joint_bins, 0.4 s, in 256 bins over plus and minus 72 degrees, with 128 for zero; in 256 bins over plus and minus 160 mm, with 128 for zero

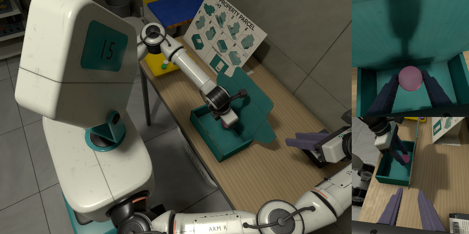R joints 110 30 -96 32 -48 104 -77, 594 -235 254, -3 57 -82, 100 0 -4, 35. L joints 107 9 -106 90 -99 73 83, 545 -10 77, 43 0 -90, 0 -100 0, 54. Torso joints 281. Base. Camera 73 -311 891, 30 44 -85, 87 -49 5

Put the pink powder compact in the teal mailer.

128 128 128 128 128 128 128 70 119 126 122 127 119 122 133 81 128 128 128 128
